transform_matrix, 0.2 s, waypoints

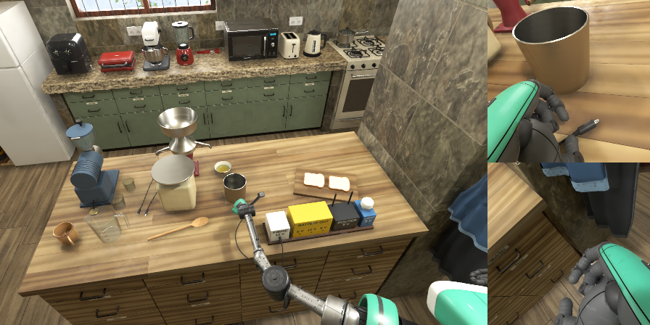R 421 -153 125, -5 78 -62, 82 -32 -47, 10, tips 17 29 106, 17 65 108, 7 44 74, -10 40 66, -21 39 59. L 497 759 25, 38 -21 -90, -48 -88 0, 10, tips 18 -29 107, 18 -65 108, 7 -44 74, -10 -40 66, -22 -39 60. Base. Camera -351 436 1170, 69 28 -67, 37 -93 -1
right matrix: 0.571 0.820 -0.050 0.421 0.532 -0.322 0.783 -0.153 0.626 -0.473 -0.620 0.125; gripper: 0.010; thumb: 0.017 0.029 0.106; index: 0.017 0.065 0.108; middle: 0.007 0.044 0.074; ring: -0.010 0.040 0.066; little: -0.021 0.039 0.059
left matrix: 0.791 -0.480 0.380 0.497 -0.431 -0.877 -0.210 0.759 0.435 0.002 -0.901 0.025; gripper: 0.010; thumb: 0.018 -0.029 0.107; index: 0.018 -0.065 0.108; middle: 0.007 -0.044 0.074; ring: -0.010 -0.040 0.066; little: -0.022 -0.039 0.060
base: 0.000 0.000 0.000

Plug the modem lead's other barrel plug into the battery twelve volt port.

right matrix: 0.571 0.819 -0.051 0.421 0.532 -0.323 0.783 -0.153 0.625 -0.474 -0.620 0.125; thumb: 0.017 0.029 0.107
left matrix: 0.790 -0.478 0.383 0.497 -0.429 -0.878 -0.212 0.758 0.437 0.003 -0.899 0.024; index: 0.017 -0.066 0.108; middle: 0.006 -0.044 0.074; ring: -0.010 -0.040 0.065
